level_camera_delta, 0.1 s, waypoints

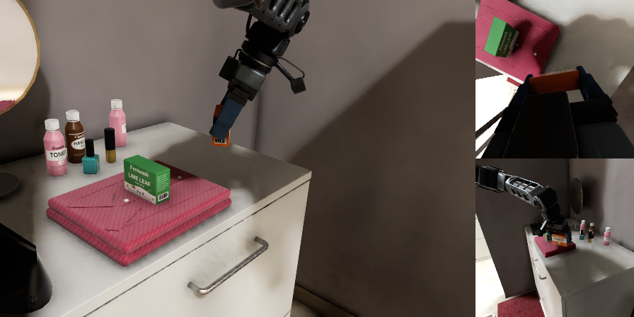R -17 225 714, -43 90 1, 2 0 100, 84. Camera 1139, 2 38 92, 100 -6 0

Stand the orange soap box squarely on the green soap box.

R456490455500464501490
